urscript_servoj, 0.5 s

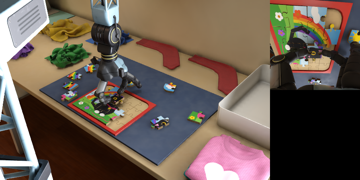R joints 14 75 0 109 9 -5 8, 553 -130 795, 1 -2 -100, 85 -52 2, 41, tips 0 -33 158, 30 116 164, 0 31 160, -30 116 164. Torso joints 809. Camera -423 -435 1520, 81 18 -56, 19 -98 -4
servoj([0.2505, 1.3136, -0.0001, 1.8942, 0.1580, -0.0807, 0.1414])
rq_move(187)
set_thumb([0.000, -0.033, 0.158])
set_index([0.030, 0.116, 0.164])
set_middle([0.000, 0.031, 0.160])
set_ring([-0.030, 0.116, 0.164])
set_torso([0.809])

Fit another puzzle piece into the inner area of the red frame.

servoj([0.2420, 1.3346, -0.0064, 1.8731, 0.1578, -0.0747, 0.1398])
rq_move(192)
set_thumb([0.000, -0.032, 0.158])
set_index([0.030, 0.115, 0.165])
set_middle([0.000, 0.029, 0.160])
set_ring([-0.030, 0.115, 0.164])
